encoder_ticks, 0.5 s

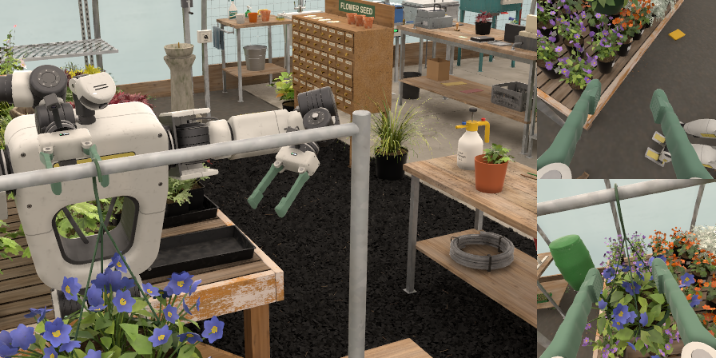R joints 155 19 -105 111 -77 -31 1, 636 -124 1574, 98 0 -21, 0 -100 0, 70. L joints 118 84 -76 119 -57 36 -97, 460 330 1377, 35 -74 -57, -91 -42 0, 70. Torso joints 566. Camera 1945 -321 2035, -86 38 -34, 41 91 -2
3814,2269,857,3309,1175,1693,2060,70,3389,3004,1182,3398,1395,2452,947,70,566

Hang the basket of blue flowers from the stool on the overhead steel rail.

3814,2269,858,3308,1175,1695,2059,70,3390,3004,1182,3398,1395,2452,948,70,566
